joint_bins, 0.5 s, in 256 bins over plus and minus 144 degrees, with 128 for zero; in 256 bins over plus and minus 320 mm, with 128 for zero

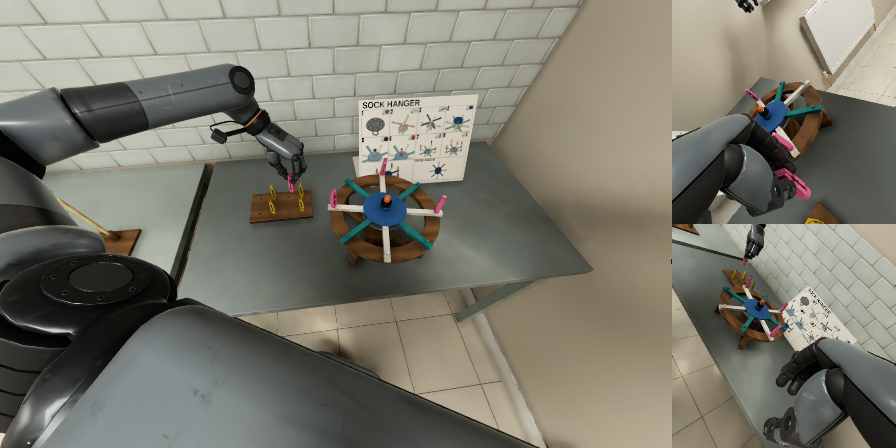R joints 56 130 -56 116 149 -61 -56, 421 -419 1152, 1 0 -100, 62 79 0, 38, tips 17 20 124, 26 74 124, 6 74 124, -13 40 67. L joints 47 91 -48 108 126 -64 -62, 505 299 1023, 1 1 -100, -14 99 1, 1, tips 15 -37 122, 24 -57 125, 6 -52 123, -14 -43 56. Torso joints 699. Base. Camera 118 25 1444, 55 20 -81, 35 -94 0

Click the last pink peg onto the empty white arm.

128 128 128 128 128 128 128 101 128 128 128 128 128 128 128 128 128 128 128 128 134 120 126 139 122 130 138 0 128 131 130 128 127 128 128 126 129 128 128 128 128 128 128 128
